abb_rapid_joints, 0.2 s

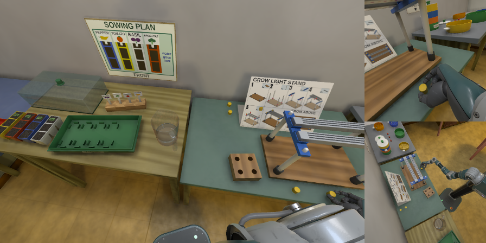R joints -6 20 105 60 60 -64 -23, 108 -692 21, 74 8 -67, 11 -99 0, 14, tips 15 25 124, 16 67 125, 7 43 73, -10 41 65, -21 40 59. Torso joints 783. Base. Head -15 52. Camera 122 -25 737, 59 -16 -79, -26 -97 0
MoveAbsJ [-6.4,19.8,104.9,60.3,59.8,-64.2,-23.3], vmax, fine, tool0;
g_MoveTo 14.4;
Set_thumb [15.1,25.5,123.6];
Set_index [15.6,66.6,124.6];
Set_middle [6.7,43.2,73.3];
Set_ring [-9.9,40.7,65.4];
Set_little [-21.2,39.5,58.7];
Set_torso [782.9];
Set_base [0.0,0.0,0.0];
Set_head [-14.9,52.0];

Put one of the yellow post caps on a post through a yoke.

MoveAbsJ [-6.3,19.9,105.0,59.4,60.0,-63.8,-24.1], vmax, fine, tool0;
g_MoveTo 18.7;
Set_thumb [15.1,23.1,124.4];
Set_index [15.5,70.5,125.2];
Set_middle [5.7,43.2,74.7];
Set_ring [-9.9,39.7,66.2];
Set_little [-21.6,38.6,59.1];
Set_base [-0.1,-0.1,0.0];
